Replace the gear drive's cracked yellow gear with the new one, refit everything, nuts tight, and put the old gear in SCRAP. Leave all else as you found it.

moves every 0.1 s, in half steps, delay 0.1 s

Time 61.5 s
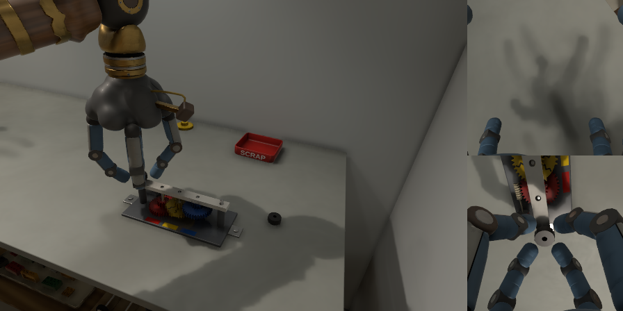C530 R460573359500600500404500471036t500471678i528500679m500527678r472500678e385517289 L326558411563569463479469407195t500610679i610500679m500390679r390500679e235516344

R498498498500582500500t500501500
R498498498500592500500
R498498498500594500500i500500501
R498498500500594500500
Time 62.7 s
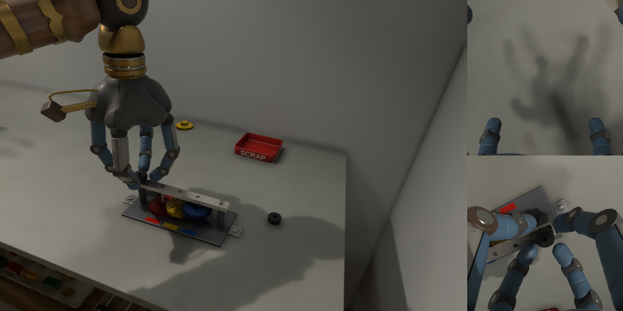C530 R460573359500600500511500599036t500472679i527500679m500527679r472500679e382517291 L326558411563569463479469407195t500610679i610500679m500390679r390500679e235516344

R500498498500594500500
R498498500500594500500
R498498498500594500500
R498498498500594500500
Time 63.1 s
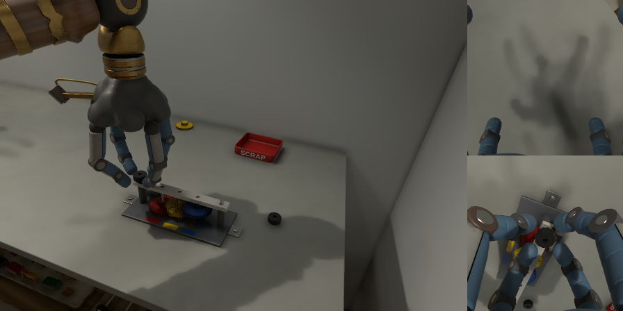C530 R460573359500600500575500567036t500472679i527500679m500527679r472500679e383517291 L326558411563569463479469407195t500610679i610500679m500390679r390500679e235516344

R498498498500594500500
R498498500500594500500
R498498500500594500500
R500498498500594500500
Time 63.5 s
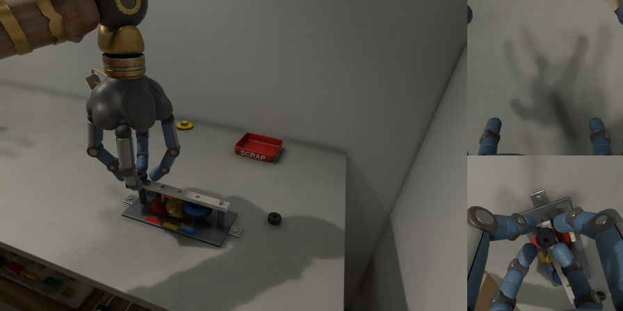C530 R460573359500600500600500491036t500472679i527500679m500527679r472500679e382517292 L326558411563569463479469407195t500610679i610500679m500390679r390500679e235516344

R498500498500594500500
R498500498500594500500
R498498498500594500500
R498498500500594500500
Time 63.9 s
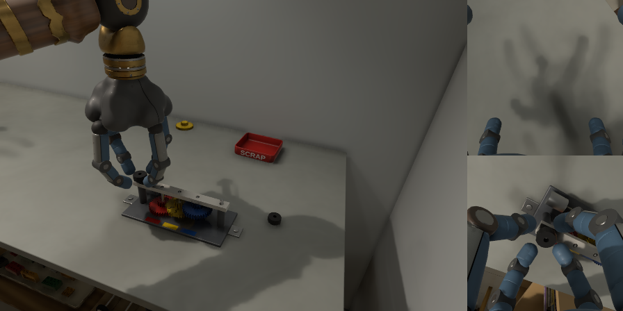C530 R460573359500600500575500434036t500472679i527500679m500527679r472500679e382517292 L326558411563569463479469407195t500610679i610500679m500390679r390500679e235516344

R498498498500594500500
R498498500500592500500i498500499r501500499
R498498498500594498500t500504500i494500499m500495500r506500499
R498498500500594498500i494500500r506500500
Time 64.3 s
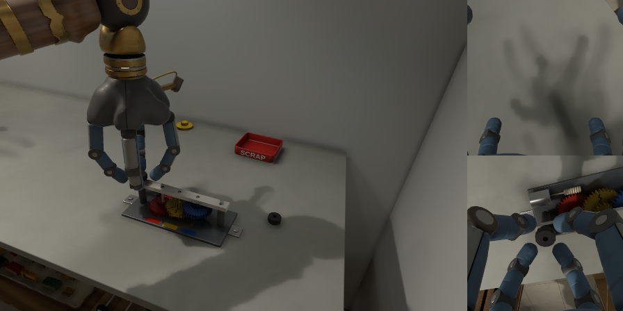C530 R460573359499600500512500401036t500472679i527500679m500527679r472500679e382517293 L326558411563569463479469407195t500610679i610500679m500390679r390500679e235516344

R498498498500578500500t500504500m500495500
R498498500500542500500t500505500i495500500m500495500r505500500
Ri499500500m500495500r506500500
Rt500505500m500495500
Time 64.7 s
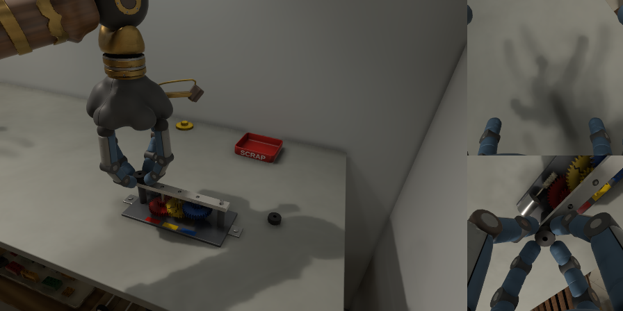C530 R460573359500600500459500409026t500477679i522500680m500522679r478500679e381517293 L326558411563569463479469407195t500610679i610500679m500390679r390500679e235516344

Rt500502499i494500497m500496498r504500498
R498500498500484500500t500508495i484500492m500487492r513500492
R498500498500448500500t500513492i476500487m500480487r520500487
R498498498500418500500t500514492i476500486m500479487r521500487e509500495
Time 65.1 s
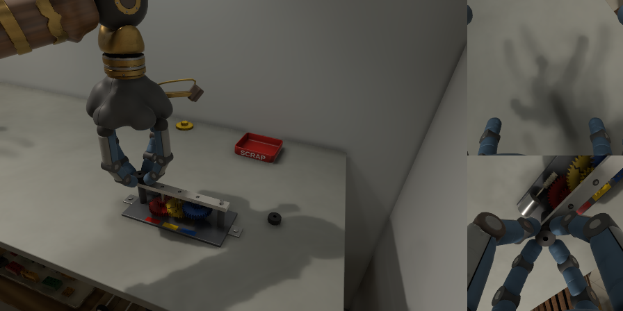C530 R460573359500600500463500407021t500479679i521500679m500520679r481500679e381517293 L326558411563569463479469407195t500610679i610500679m500390679r390500679e235516344

R498498500502406500500t500515491i474500484m501477486r523501485
R498496500502406500500t500518490i471500482m501474484r527501483
R498496500500406500500t500518489i471499482m502474483r527501482
R498496500500404500500
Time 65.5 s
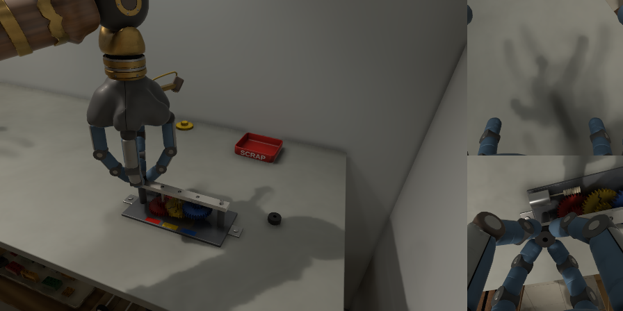C530 R461573359500600500529500404019t500480678i520501679m499519678r482499678e382517292 L326558411563569463479469407195t500610679i610500679m500390679r390500679e235516344

R498496500500404500500r527502482
R498496500500406500500
R498496500500406500500
R496496499502406500500
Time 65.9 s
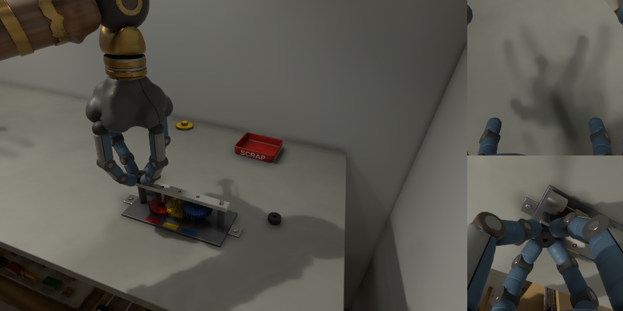C530 R461573359500600500585500448019t500481677i520501678m499519678r482500678e382517292 L326558411563569463479469407195t500610679i610500679m500390679r390500679e235516344

R496496499502406500500
R496496499500406500500
R496496499500406500500t500517490i472497482
R496496499500406500500
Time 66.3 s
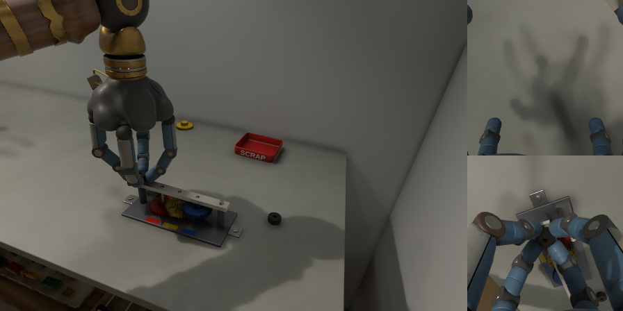C530 R461573359500600500598500517019t500481677i519501678m499519678r482500678e382517292 L326558411563569463479469407195t500610679i610500679m500390679r390500679e235516344

R496496499500406500500
R496496499500406500500e509498493
R496496499500406500500
R496496497500406500500
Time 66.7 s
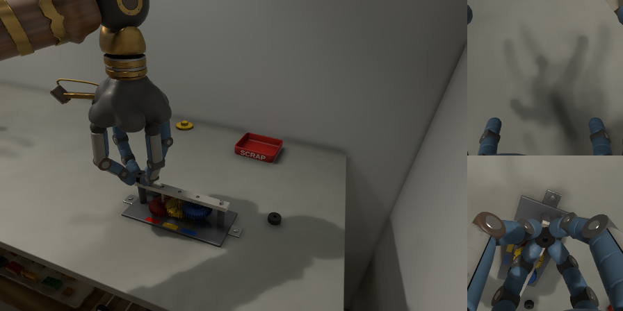C530 R461573359500600500555500584019t500481677i519500678m499519678r481500678e383517291 L326558411563569463479469407195t500610679i610500679m500390679r390500679e235516344

R496496499500404500500
R496496499500404500500m503473483
R496496497500406500500
R496496497500406500500
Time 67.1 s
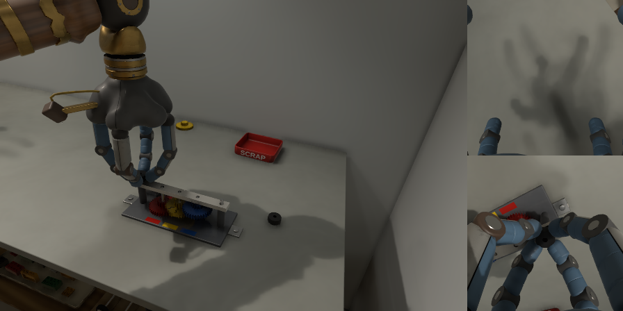C530 R461573359500600500494500600019t500481678i519500678m499519678r481500678e383517290 L326558411563569463479469407195t500610679i610500679m500390679r390500679e235516344

R496496497500406500500
R496496497500406500500
R496496497500406500500
R496496497500406500500
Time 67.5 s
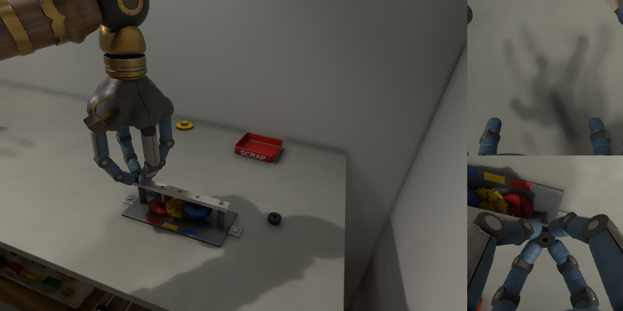C530 R461573359500600500429500570019t500481678i519500678m500519678r481500678e383517290 L326558411563569463479469407195t500610679i610500679m500390679r390500679e235516344

R496496497500406500500t500515491i475498484m503476485r525502484e509500493
R496496497500406500500t500507496i488499494m501489494r512501494
R498496498502406500500t500500499i500501500m500501500r499500500
R498496498502424500500t500499500i501500500
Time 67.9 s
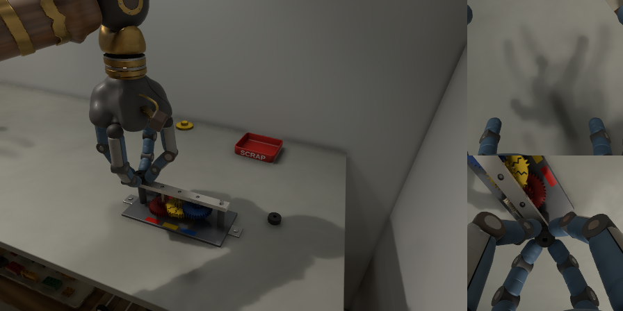C530 R460573359500600500400500506019t500480678i520499679m500519678r481500678e384517289 L326558411563569463479469407195t500610679i610500679m500390679r390500679e235516344

R498496498500462498500t500499500i501500500m500502500r498500500
Rt500499499i502500499m500502499r499501499
R498498498500500500500t500497499i503500499m500504499r497501499
Rt500494500i506500499m500506500r494501500
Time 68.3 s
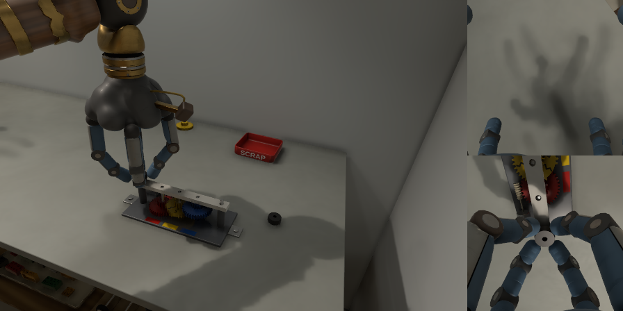C530 R460573359500600500404500471024t500478678i522500679m499521678r479499679e384517289 L326558411563569463479469407195t500610679i610500679m500390679r390500679e235516344

R498498498500504500500i505500500
R498498500500534500500t500497501r496500501
R498498500500570500500m501502501
R498498498500590500500
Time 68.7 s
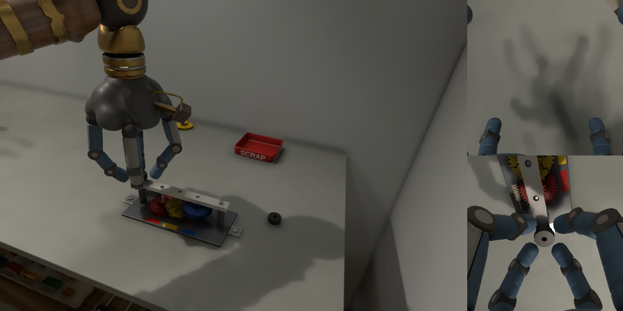C530 R460573359500600500402500481035t500472678i527500678m499527678r473500679e384517289 L326558411563569463479469407195t500610679i610500679m500390679r390500679e235516344

R498498498500594500500
R498498500500594500500
R500498498500594500500r499500500
R500498498500594500500
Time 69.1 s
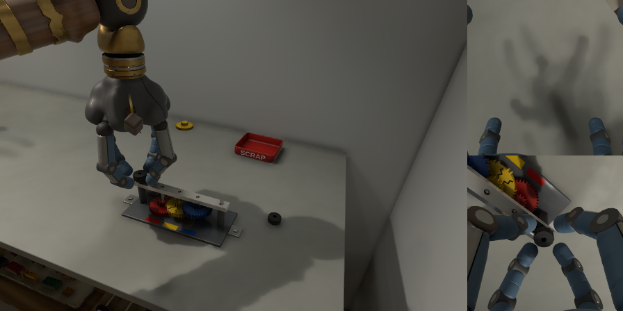C530 R460573359500600500413500550036t500472678i527500678m500528679r473500679e383517290 L326558411563569463479469407195t500610679i610500679m500390679r390500679e235516344

R498498500500594500500
R498498500500594500500
R498498500500594500500
R498498498500594502500
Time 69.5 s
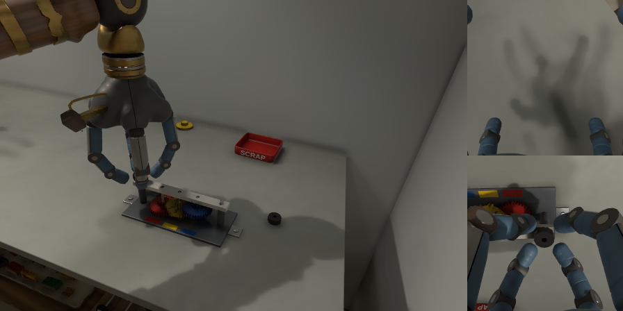C530 R460573359500600500468500595036t500472678i527500678m500528679r472500679e383517291 L326558411563569463479469407195t500610679i610500679m500390679r390500679e235516344

R498498498500594502500
R500498498500594500500
R498498500500594500500e505498497
R498498500500594500500
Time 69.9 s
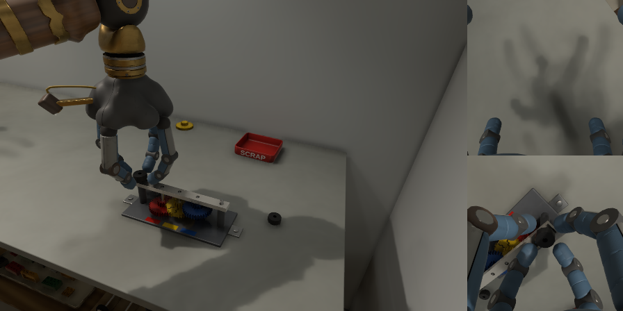C530 R460573359500600500539500592036t500472678i527500678m500528679r472500679e382517291 L326558411563569463479469407195t500610679i610500679m500390679r390500679e235516344

R500498498500594500500
R498500500500592500500
R498498498500594500500
R498498498500594500500
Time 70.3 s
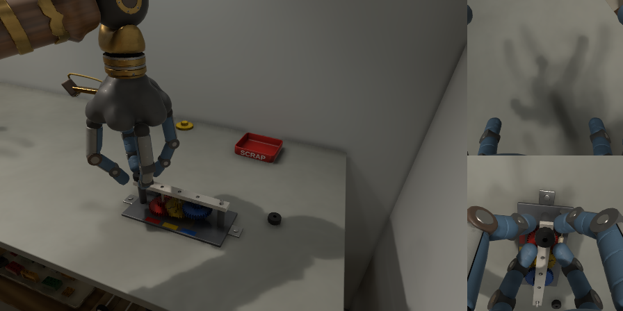C530 R460573359500600500590500543036t500472678i527500678m500528679r472500679e383517291 L326558411563569463479469407195t500610679i610500679m500390679r390500679e235516344

R498498498500594500500
R498498498500594500500
R498498498500594500500
R498498500500594500500
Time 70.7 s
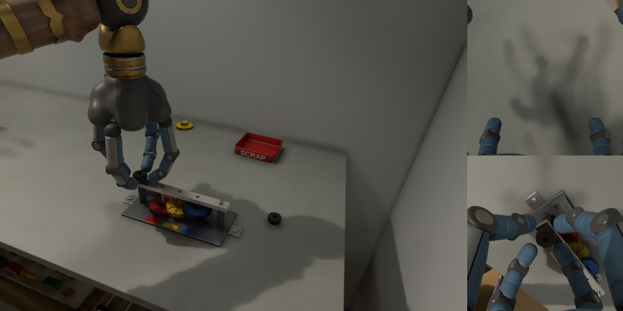C530 R460573359500600500596500472036t500472678i527500678m500528679r472500679e382517292 L326558411563569463479469407195t500610679i610500679m500390679r390500679e235516344

R498498500500594500500
R498498500500594500500
R498500498500594500500
R498500498500592500500
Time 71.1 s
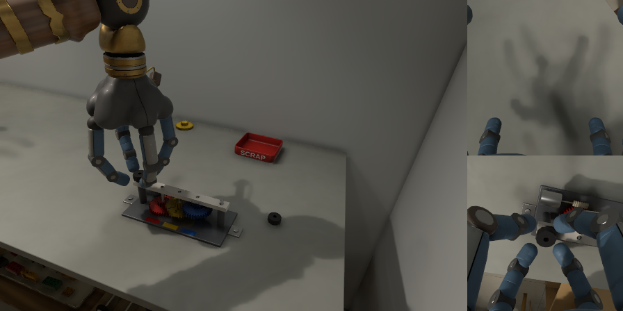C530 R460573359500600500553500415036t500472678i527500678m500528679r472500679e382517292 L326558411563569463479469407195t500610679i610500679m500390679r390500679e235516344

R498498498500594498500
R498498500500594498500t500503500i497500500m500496500r504500500
R498498498500594500500t500504500i496500500m500495500r505500500
R498498500500586500500t500504500r505500500
